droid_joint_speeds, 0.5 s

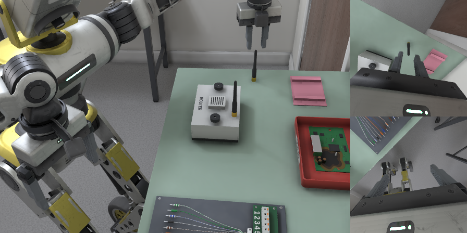R joints 130 60 -94 124 -56 104 -113, 301 -221 213, 0 0 -100, 0 -100 0, 110. L joints 111 89 -92 106 -84 108 -34, 339 456 130, 0 0 -100, 79 61 0, 30. Torso joints 284. Base. Camera 733 -459 725, -46 60 -66, 82 56 -7

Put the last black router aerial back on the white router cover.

[0.00, 0.00, 0.00, 0.00, 0.00, 0.00, 0.00, 0.00, -0.26, 0.09, -0.15, 0.10, -0.13, -0.38, -0.02, 0.72, 0.000, 0.000, 0.000, 0.000]
